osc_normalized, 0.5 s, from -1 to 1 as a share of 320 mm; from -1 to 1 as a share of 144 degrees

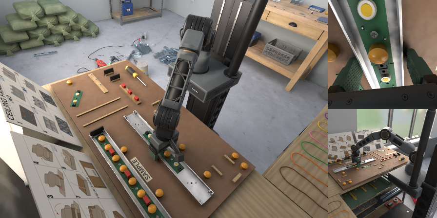R 544 294 35, 0 0 -100, 100 0 0, 80. Base. Camera 850 581 680, -50 -50 -71, -77 64 9

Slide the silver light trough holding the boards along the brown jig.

[0.000, 0.001, -0.001, 0.000, 0.000, 0.000, 0.24, 0.000, 0.000, 0.000]
